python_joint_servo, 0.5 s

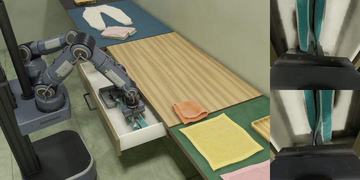R joints 31 33 -6 100 -21 33 -103, 415 -452 70, 7 -1 -100, 99 -12 7, 9. L joints -46 86 14 47 -34 65 -30, 432 -284 71, 7 -2 -100, -99 12 -7, 8. Torso joints 419. Base. Camera -71 -1370 1032, 38 71 -59, 87 -50 -4
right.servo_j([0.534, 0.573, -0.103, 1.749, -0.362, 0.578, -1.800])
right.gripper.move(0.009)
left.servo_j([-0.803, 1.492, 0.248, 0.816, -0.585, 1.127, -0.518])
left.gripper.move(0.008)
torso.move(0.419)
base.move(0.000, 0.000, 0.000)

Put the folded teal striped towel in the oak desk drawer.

right.servo_j([0.581, 0.599, -0.133, 1.865, -0.393, 0.421, -1.808])
right.gripper.move(0.040)
left.servo_j([-0.815, 1.489, 0.252, 0.980, -0.635, 1.003, -0.400])
left.gripper.move(0.041)
